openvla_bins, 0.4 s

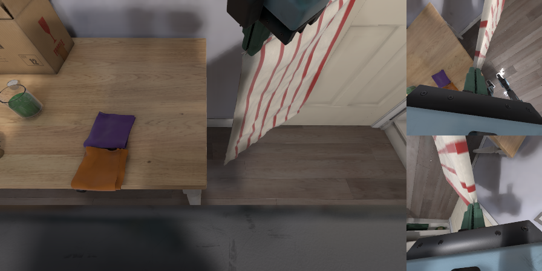R 320 -315 404, -4 11 99, -63 -77 6, 2. L 73 -136 293, 5 19 98, 63 75 -18, 2. Base. Head 0 58. Camera 1335, 0 -52 -85

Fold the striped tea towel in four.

90 129 143 121 124 89 0 126 158 123 108 123 89 0 128 128 128 128 128
